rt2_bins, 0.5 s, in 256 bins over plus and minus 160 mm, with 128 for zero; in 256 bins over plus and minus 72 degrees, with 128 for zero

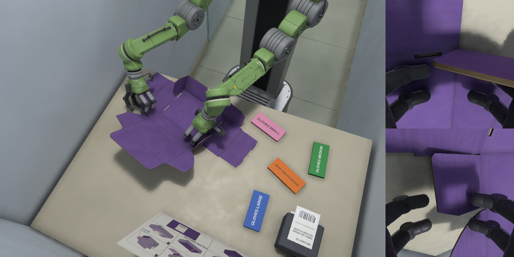R 673 -232 40, 46 29 -84, -1 95 32, 48, tips 18 -32 131, 18 32 131, -18 31 130, -18 -32 131. L 640 20 13, 25 -25 -94, 95 -14 29, 47, tips 18 33 131, 18 -30 130, -18 -33 130, -18 32 131. Base. Camera 1049 355 1080, -35 -30 -88, -54 84 -7

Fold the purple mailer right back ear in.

0 127 136 129 126 124 128 158 128 128 128 128 128 128 128 128 128 128 128 128 128 128 128 128 128 128 144 128 128 128 128 126 129 128 128 128 128 128 128 128 128 128
